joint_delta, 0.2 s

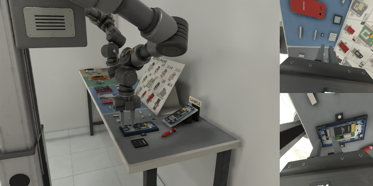R joints 66 -12 -119 96 -69 -26 -75, 287 39 42, 1 0 -100, 100 7 1, 34. L joints 72 59 -118 136 -58 -56 71, 338 348 133, 34 5 -94, 94 6 34, 15. Torso joints 936. Base. Camera 106 -773 430, 27 92 -29, 96 -28 0

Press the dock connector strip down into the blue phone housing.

R501500501500499501501506 B500500500
